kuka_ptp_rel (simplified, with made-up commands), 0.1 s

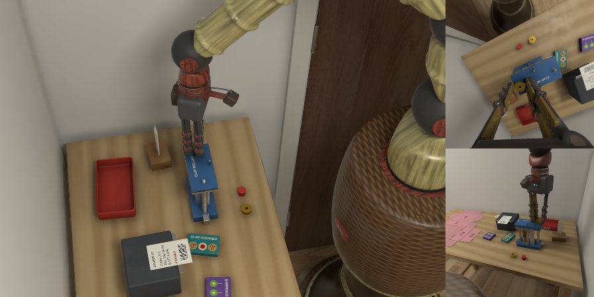R joints 26 6 34 99 0 41 4, 484 -223 164, 0 0 -100, 51 86 0, 32. Torso joints 249. Camera 749 713 1359, -21 -59 -78, -95 32 0

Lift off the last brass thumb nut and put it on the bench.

PTP_REL {A1 0.11, A2 -0.04, A3 -0.01, A4 0.01, A5 0.30, A6 -0.02, A7 10.05}
GRIP(17.1)
